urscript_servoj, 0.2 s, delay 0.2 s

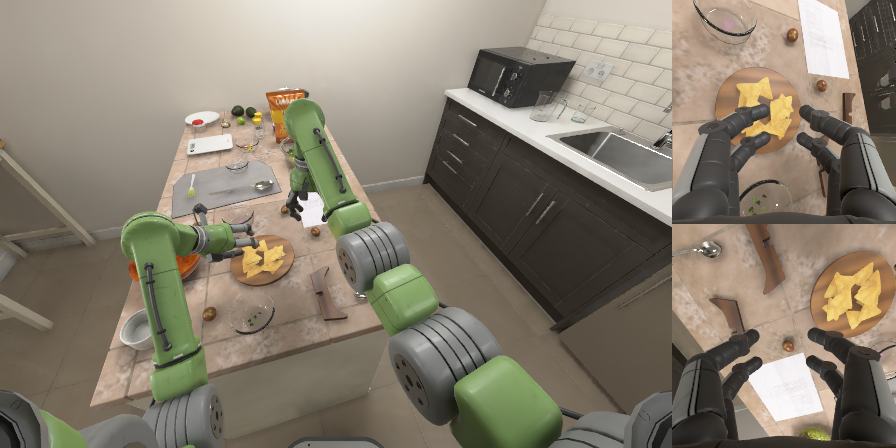R joints -26 63 18 37 75 -165 14, 630 67 185, 0 0 -100, 6 100 0, 53, tips 18 -35 146, 18 35 147, -18 35 147, -18 -35 147. L joints 21 -23 77 76 70 -120 137, 558 247 140, 60 -30 -75, 11 -89 44, 32, tips 18 24 147, 18 -24 146, -18 -24 146, -18 24 146. Torso joints 713. Base. Head 0 45. Camera 116 2 653, 71 0 -71, 0 -100 0
servoj([-0.4487, 1.1000, 0.3201, 0.6498, 1.3122, -2.8787, 0.2460]) # right
rq_move(147) # right
set_thumb([0.018, -0.035, 0.146]) # right
set_index([0.018, 0.035, 0.147]) # right
set_middle([-0.018, 0.035, 0.147]) # right
set_ring([-0.018, -0.035, 0.147]) # right
servoj([0.3616, -0.4071, 1.3368, 1.3288, 1.2287, -2.0912, 2.3981]) # left
rq_move(190) # left
set_thumb([0.018, 0.024, 0.147]) # left
set_index([0.018, -0.024, 0.146]) # left
set_middle([-0.018, -0.024, 0.146]) # left
set_ring([-0.018, 0.024, 0.146]) # left
set_torso([0.713])
set_base([0.000, 0.000, 0.0000])
set_head([0.0004, 0.7804])

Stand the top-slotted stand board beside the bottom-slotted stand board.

servoj([-0.4132, 0.9427, 0.5327, 0.5619, 1.2035, -2.7640, 0.6613]) # right
set_index([0.018, -0.024, 0.147]) # left
set_middle([-0.018, -0.024, 0.147]) # left
set_ring([-0.018, 0.024, 0.147]) # left
set_base([0.000, 0.000, 0.0002])
